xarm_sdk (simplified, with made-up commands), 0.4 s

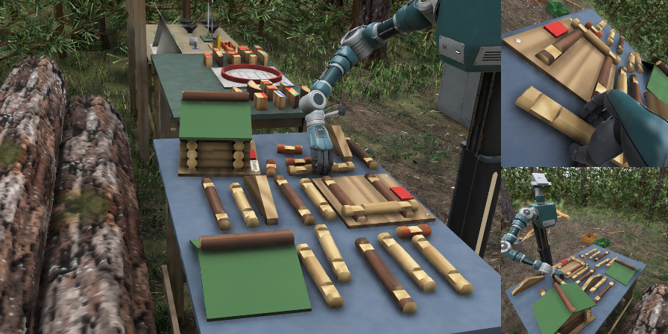R 404 -147 19, 0 0 -100, -2 100 0, 47, tips 15 16 124, 21 78 125, 4 78 125, -13 78 121, -28 80 110. Base. Camera 1070 1497 789, -22 -89 -41, -97 23 4
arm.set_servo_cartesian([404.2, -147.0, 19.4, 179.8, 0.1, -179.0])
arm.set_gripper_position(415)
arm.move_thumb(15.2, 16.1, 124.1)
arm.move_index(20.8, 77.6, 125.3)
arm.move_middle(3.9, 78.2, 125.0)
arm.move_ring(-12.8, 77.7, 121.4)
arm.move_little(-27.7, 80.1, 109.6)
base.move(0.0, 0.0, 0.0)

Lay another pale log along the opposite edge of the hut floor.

arm.set_servo_cartesian([404.2, -147.4, 16.4, 179.9, 0.2, -179.0])
arm.set_gripper_position(121)
arm.move_thumb(15.2, 28.5, 124.3)
arm.move_index(20.8, 64.6, 124.9)
arm.move_middle(3.8, 65.5, 125.2)
arm.move_ring(-12.9, 64.4, 121.5)
arm.move_little(-27.8, 66.2, 109.6)
base.move(-0.2, 0.0, 0.0)
